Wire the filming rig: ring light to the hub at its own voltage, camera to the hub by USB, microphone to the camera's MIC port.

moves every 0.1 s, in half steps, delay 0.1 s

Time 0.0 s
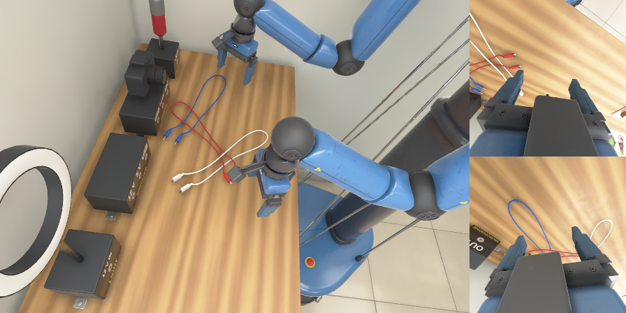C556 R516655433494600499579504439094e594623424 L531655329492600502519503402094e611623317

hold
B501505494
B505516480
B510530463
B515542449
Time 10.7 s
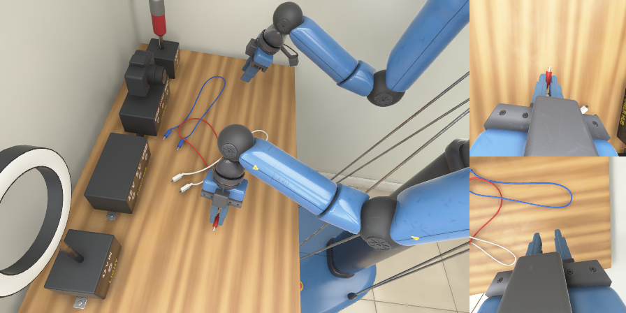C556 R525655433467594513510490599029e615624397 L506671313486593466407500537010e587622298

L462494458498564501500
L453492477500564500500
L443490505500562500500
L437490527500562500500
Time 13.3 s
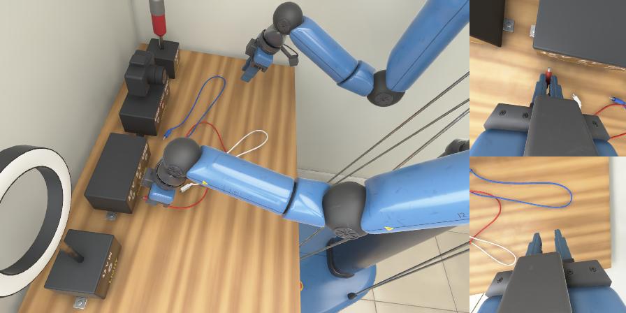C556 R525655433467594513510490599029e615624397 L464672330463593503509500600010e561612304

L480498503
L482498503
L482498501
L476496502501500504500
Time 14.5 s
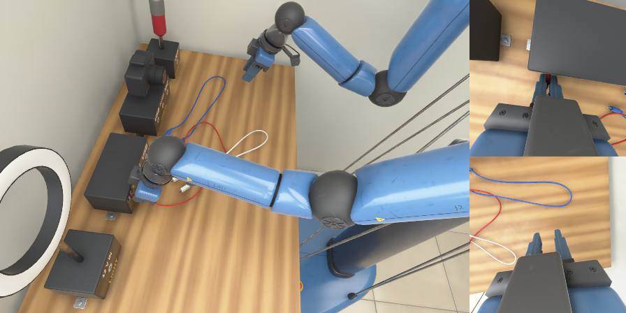C556 R526654433467593513510490599029e615624397 L459672331463593504510500599010e555608305

L496498501
L502500501501500502500
L504500501500500500500
hold
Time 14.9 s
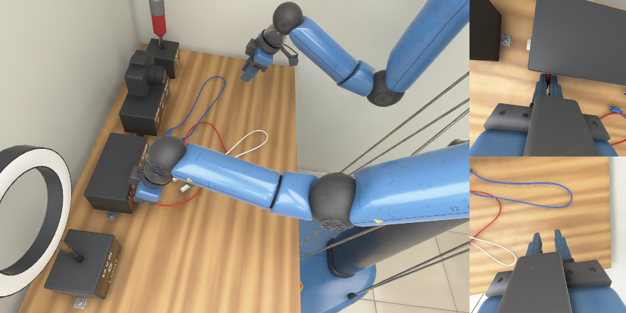C556 R525655433467594513510490599029e615624397 L459672331463593504510500599010e557609305

hold
L502500501500500500518
hold
hold
hold
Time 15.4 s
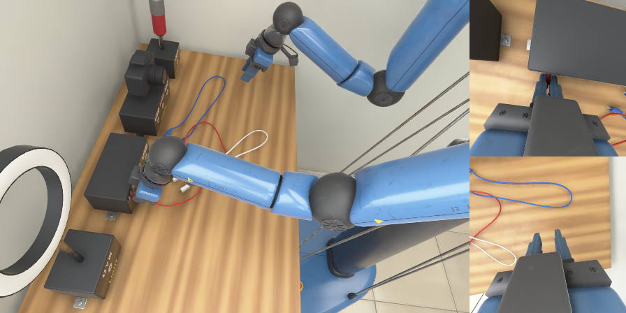C556 R525655433467594513510490599029e615624397 L459672331463593504510500600023e557609305

L502498499
hold
L502498499
L506486498
L516468500500496500500
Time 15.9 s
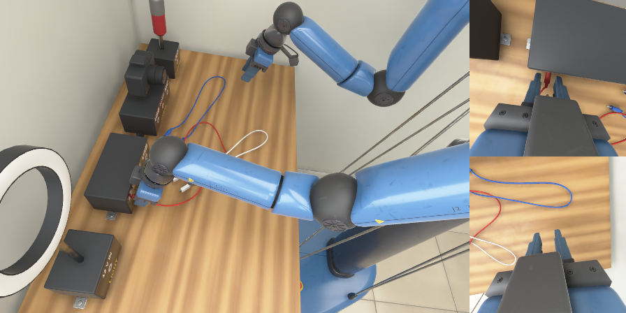C556 R525655433467594513510490599029e615624397 L459672331463593504510500600028e558610305

L536450505499480498500
L557444514501462498500
L568466523501440498500
L572492531503424497500
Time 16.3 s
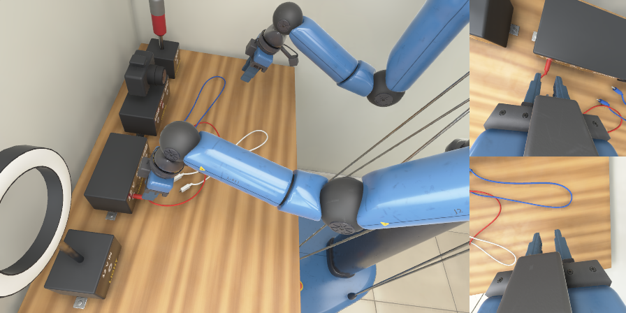C556 R525655433467594513510490599029e615624397 L469662333464593497489499599028e565614306

L573504532503420497500
L573506532503418497500
L573506534504418499500
L573506534504418499500
